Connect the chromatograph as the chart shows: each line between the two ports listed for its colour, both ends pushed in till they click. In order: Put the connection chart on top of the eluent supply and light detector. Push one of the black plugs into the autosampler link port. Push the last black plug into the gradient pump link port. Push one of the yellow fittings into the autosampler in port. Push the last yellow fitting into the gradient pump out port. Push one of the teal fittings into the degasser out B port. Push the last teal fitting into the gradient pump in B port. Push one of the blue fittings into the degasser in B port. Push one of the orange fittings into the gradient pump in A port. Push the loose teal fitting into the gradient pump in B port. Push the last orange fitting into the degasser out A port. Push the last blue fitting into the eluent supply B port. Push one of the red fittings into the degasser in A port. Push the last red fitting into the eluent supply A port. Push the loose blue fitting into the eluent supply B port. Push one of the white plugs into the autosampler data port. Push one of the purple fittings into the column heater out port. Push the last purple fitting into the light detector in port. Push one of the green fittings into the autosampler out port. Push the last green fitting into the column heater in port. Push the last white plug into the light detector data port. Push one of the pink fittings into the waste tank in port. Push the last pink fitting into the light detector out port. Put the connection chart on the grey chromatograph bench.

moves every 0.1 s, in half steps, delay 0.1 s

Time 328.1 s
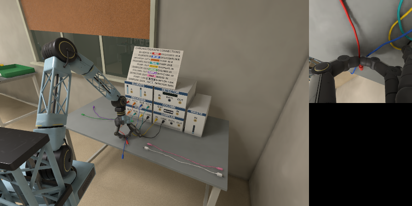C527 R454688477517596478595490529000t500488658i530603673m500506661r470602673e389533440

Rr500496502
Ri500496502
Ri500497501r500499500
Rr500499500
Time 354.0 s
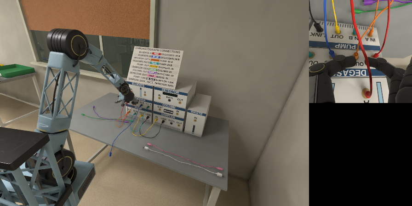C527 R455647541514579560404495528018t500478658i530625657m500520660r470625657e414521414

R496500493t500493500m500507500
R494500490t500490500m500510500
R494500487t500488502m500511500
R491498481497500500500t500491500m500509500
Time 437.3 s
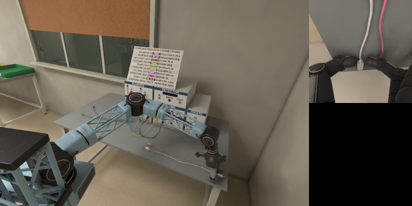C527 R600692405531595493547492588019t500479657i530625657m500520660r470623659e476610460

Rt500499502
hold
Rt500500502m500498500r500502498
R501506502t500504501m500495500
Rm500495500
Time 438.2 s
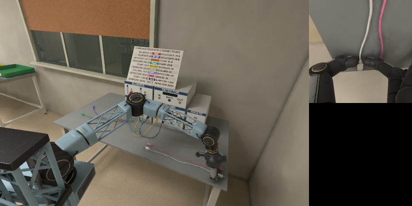C527 R600692405530595493547492588007t500483657i530625657m500513660r470622659e476609459

R500506503t500503501m500495500
Rt500501499i500499501m500495497r500502498
Rt500505497i500494505m500489493r500499501
Rt500506497i500493506m500488493r500497502
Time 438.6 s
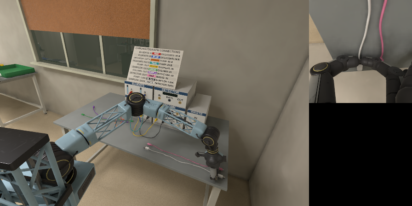C527 R600692405530595493547492588000t500485657i530624657m500509660r470622660e476610459

Ri500492506r500496503
Rt500507497i500492506m500488493r500496503
Rt500508497i500492506m500487493r500493505
R501504502i500492506m500487492r500493505
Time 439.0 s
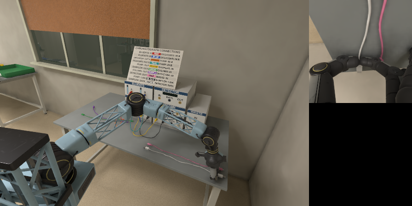C527 R600692405530595493547491588000t500486656i530617663m500508659r470617663e476609459

R500496500t500509496m500486491r500494504
R500488500m500485490r500494504
R500482500t500510495i500494504m500484490r500495503
R500478500i500495503m500483489r500495503e497500503
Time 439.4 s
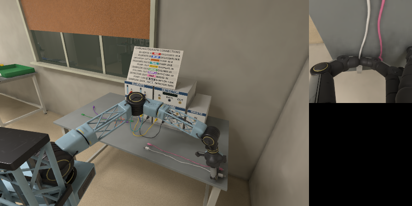C527 R600691405530595494547491588000t500486657i530611668m500508660r470609669e476608459

R500474500t500509495i500494504m500484490r500494504e498498501
R500470500t500507497i500492505m500488493r500492504
R500464500i500493504
R500462500r500495502
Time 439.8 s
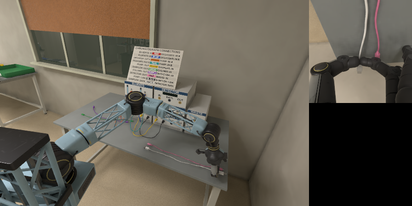C527 R600685405530595493547491588000t500487657i530603673m500508660r470601674e475606459

R500474500i500497501r500496502
Rt500504497m500491495r500499501
R500500500t500503499i500502499m500494497r500504498
Ri500507496r500509495
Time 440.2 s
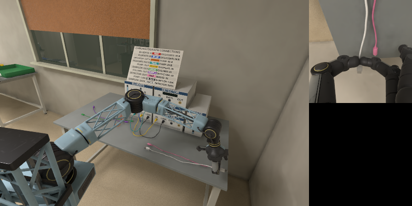C527 R600681405530595494547491588000t500487658i530599674m500508660r470597675e475604459

R497498503i500509495r500510494
R488490516500494500500i500508495r500509495
R475480532498486501500i500506496r500507496e472488519
R460468551498476501500
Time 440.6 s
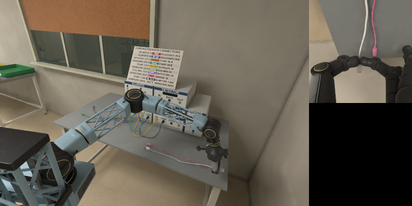C527 R598679408530595494544491589000t500486658i530608669m500508661r470609669e472602461

R449462566498466501500i500503498r500503498
R438454578498454504500i500503498e435444525
R433452585498444504500r500503498e431440521
R430452588497436505500i500503498r500503498e431440515
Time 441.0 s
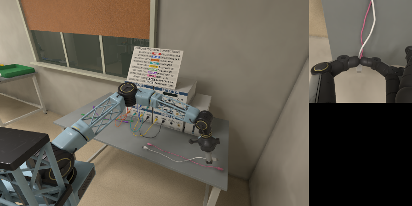C527 R587671422530596502517493598000t500486658i530612667m500508661r470612667e458591466

R428454587495432504500i500503498r500503498e434440510
R425462584495430504500e436442506
R422472584495430504500i500502499r500502499e439446503
R418484580495430504500e439452503
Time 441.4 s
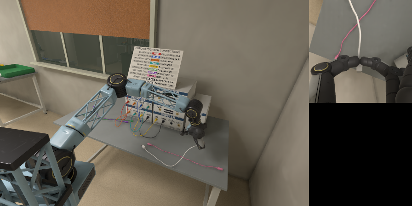C527 R571662441525596512468496595000t500486658i530615665m500508661r470615665e444579468

R414494581495430504500e439458503
R411506578495430504500i500501499r500503497e439464503
R411512575496434501500e439470503
R425512563498448501500e447478504
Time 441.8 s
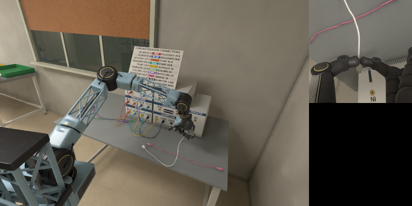C527 R553662458515597519425499566000t500486658i530617664m500508661r470616664e430571469

R440512550498462501500
R451512541498470501500
R452514545498472501500e475452474
R449520558498472501500e488424450
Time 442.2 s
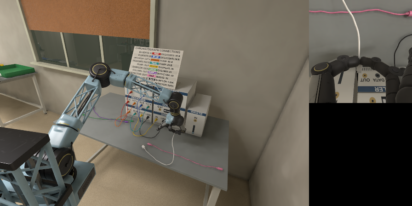C527 R540665468510597521410500543000t500486658i530617663m500508661r470615665e422565467

R452524566498472501500e497422442
R466534580497480500500e508458464
R490546589e515510502
R512552583t500504498i500498501m500493496r500505496e519544528
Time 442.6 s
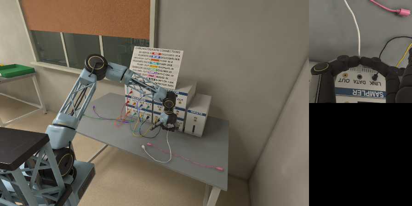C527 R531671484506598521404500527000t500486658i530618663m500508661r470615665e423557461

R521550569i500497502m500492495e525552534
R524536551t500505497m500491495r500504497e525544526
R522528537i500498502r500502498e520532517
R514516522t500506497i500497502m500490494r500501499e512520511
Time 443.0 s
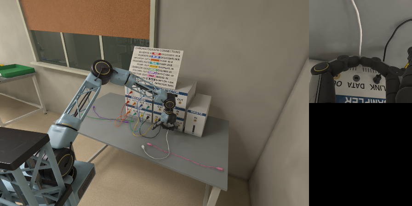C527 R535680497506598520404500527000t500487658i530615665m500508661r470617663e428566467

R505506509t500506496i500497502m500489493e504508505
Rt500507496i500495503m500488493r500495503
Ri500492505r500492506
Ri500492505m500487492r500492505
